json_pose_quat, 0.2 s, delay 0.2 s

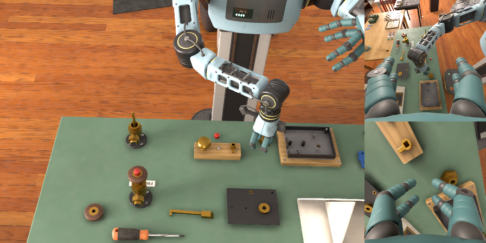R 525 39 70, 1 0 -100, -90 43 -1, 28, tips 19 -24 130, 19 20 129, -19 21 129, -19 -20 129. L 470 165 424, 5 -81 -59, -99 1 -11, 112, tips 19 66 131, 19 -66 131, -19 -66 131, -19 66 131. Base. Camera 1370 -155 1159, -64 -4 -77, -8 100 1
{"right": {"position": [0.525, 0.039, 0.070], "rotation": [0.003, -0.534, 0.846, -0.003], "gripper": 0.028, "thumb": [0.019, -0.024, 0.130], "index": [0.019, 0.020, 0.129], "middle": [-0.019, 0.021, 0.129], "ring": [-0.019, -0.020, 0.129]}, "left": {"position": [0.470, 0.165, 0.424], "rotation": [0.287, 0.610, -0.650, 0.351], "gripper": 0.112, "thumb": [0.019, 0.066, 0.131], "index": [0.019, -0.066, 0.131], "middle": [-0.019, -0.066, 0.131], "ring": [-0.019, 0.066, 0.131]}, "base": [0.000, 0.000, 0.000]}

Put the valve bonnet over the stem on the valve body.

{"right": {"position": [0.464, 0.062, 0.067], "rotation": [-0.002, -0.577, 0.817, -0.001], "gripper": 0.042, "thumb": [0.019, -0.029, 0.131], "index": [0.019, 0.029, 0.131], "middle": [-0.019, 0.029, 0.131], "ring": [-0.019, -0.029, 0.131]}, "left": {"rotation": [0.286, 0.610, -0.650, 0.351]}}
